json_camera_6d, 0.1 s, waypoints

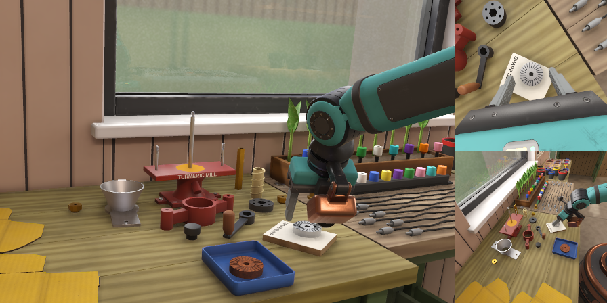R 155 117 940, -11 77 63, 99 4 12, 70. Camera 372, 7 -97 -23
{"arm": {"position": [0.155, 0.117, 0.940], "rotation": [-0.066, -0.633, 0.771, 0.992, 0.041, 0.118], "gripper": 0.070}}

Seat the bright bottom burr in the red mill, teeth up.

{"arm": {"position": [0.157, 0.120, 0.942], "rotation": [-0.074, -0.636, 0.768, 0.991, 0.038, 0.127], "gripper": 0.070}}
